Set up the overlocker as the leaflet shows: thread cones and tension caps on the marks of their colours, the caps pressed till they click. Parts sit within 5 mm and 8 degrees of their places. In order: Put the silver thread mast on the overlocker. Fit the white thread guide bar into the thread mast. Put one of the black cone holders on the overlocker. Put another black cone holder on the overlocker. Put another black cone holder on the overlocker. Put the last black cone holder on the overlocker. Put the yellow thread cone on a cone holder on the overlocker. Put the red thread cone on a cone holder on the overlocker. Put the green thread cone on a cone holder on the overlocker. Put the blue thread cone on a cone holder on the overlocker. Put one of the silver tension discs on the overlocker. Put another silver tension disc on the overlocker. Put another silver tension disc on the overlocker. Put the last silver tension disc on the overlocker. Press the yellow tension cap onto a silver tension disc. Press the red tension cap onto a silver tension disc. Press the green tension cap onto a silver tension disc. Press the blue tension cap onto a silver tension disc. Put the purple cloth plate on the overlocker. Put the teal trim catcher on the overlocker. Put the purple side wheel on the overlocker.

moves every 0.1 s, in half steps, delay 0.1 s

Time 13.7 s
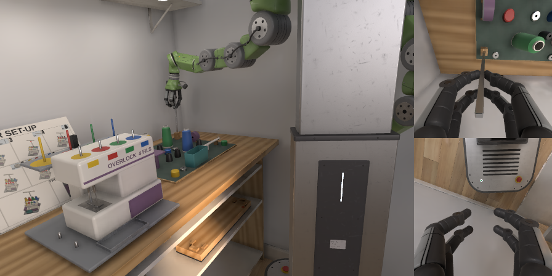C516 R644645525500600500402500518040t518472646i518528647m482528647r482472647e664548460 L449554629484598508447498415001t518507646i518489646m482495645r482505645e509497565

L500392492
L490386480500504500500
L476390465499506498500
L457410446499508498500
L442432429499512498500e464464469
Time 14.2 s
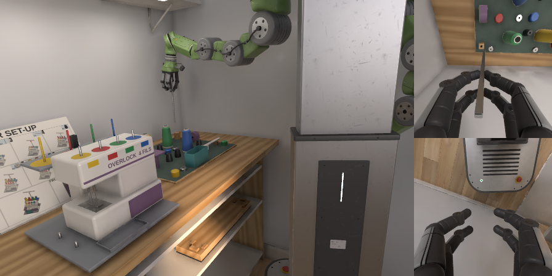C516 R644646525500600500402500518040t518472646i518528647m482528647r482472647e664548460 L446528625485598509444498417001t518507646i518489646m482495645r482505645e505482562

L432460415499514498500e459484460
L427478413499514498500e456490456
L427490411500516500500e456492456
L430496414500516500500e458492456
L442496427500512500500e464490462
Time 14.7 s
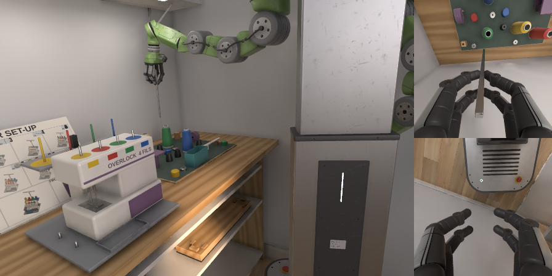C516 R644645525500600500402500518040t518472646i518528647m482528647r482472647e664548460 L429521606487599510435499424001t518507646i518489646m482495645r482505645e496480554

L457496446500508500500e471492473
L479496469
L495498489
hold
hold
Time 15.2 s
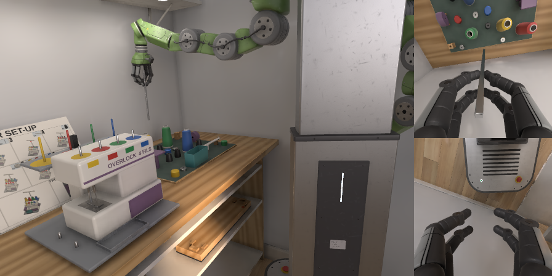C516 R644645525500600500402500518040t518472646i518528647m482528647r482472647e664548460 L419521595488599511430500428001t518507646i518489646m482495645r482505645e490478548

L503498497
hold
hold
L503498495
hold
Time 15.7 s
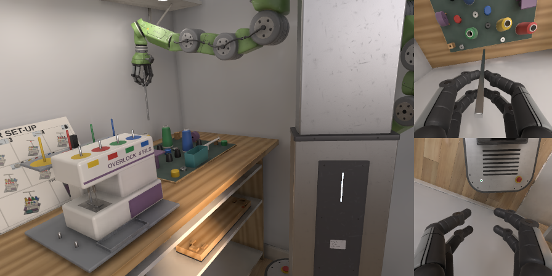C516 R644645525500600500402500518040t518472646i518528647m482528647r482472647e664548460 L419521595488599511430499428001t518507646i518489646m482495645r482505645e490478548

hold
hold
B499500504
B497500515
B495501531
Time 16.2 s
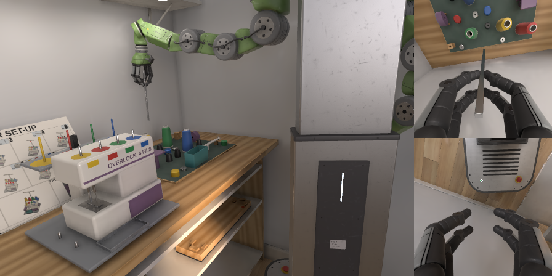C516 R643646526500600500402500518040t518472646i518528647m482528647r482472647e665548460 L419521593488599511431499428001t518507646i518489646m482495645r482505645e489479545

B492502547
B489502561
B488501569
B487501572
L506496498 B488502571
